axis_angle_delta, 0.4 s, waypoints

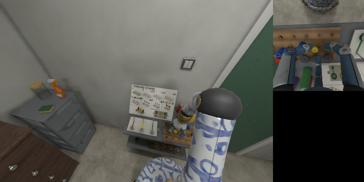R 440 -14 78, -1 1 -100, 45 89 0, 38, tips 0 -27 146, 24 13 147, -23 14 147. Base. Camera 21 177 784, 73 23 -65, 30 -95 0

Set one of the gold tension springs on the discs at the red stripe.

position: 2.6 -11.7 -1.8; rotation: -0.02 -0.02 1.00 12.5; thumb: 0.0 0.0 0.0; index: 0.0 0.0 0.0; middle: 0.0 0.0 0.0
base: 0.0 0.0 0.0
